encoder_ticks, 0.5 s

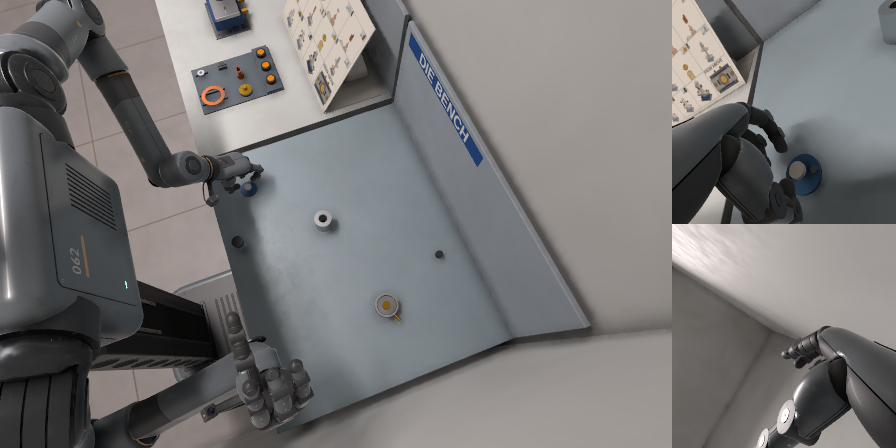R joints -32 12 -7 136 2 62 95, 303 -243 1331, 10 70 70, 26 -70 66, 96, tips 17 -13 122, 29 106 123, 6 107 125, -18 107 121. L joints 14 73 -91 124 -23 -69 126, 302 245 810, 0 1 -100, -93 -36 0, 17, tips 17 -23 108, 26 -70 109, 6 -44 75, -13 -40 67. Torso joints 773. Camera 402 -292 1772, 9 32 -94, 94 -35 -3
1682,2186,1969,3600,2069,2754,3126,96,17,-13,122,29,106,123,6,107,125,-18,107,121,2207,2876,1007,3461,1788,1262,3476,17,17,-23,108,26,-70,109,6,-44,75,-13,-40,67,773

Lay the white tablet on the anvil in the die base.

1682,2186,1969,3599,2069,2754,3126,96,17,-13,122,29,106,124,6,107,125,-18,107,121,2206,2843,1010,3419,1788,1270,3478,17,17,-23,108,27,-70,109,6,-44,74,-13,-40,67,773
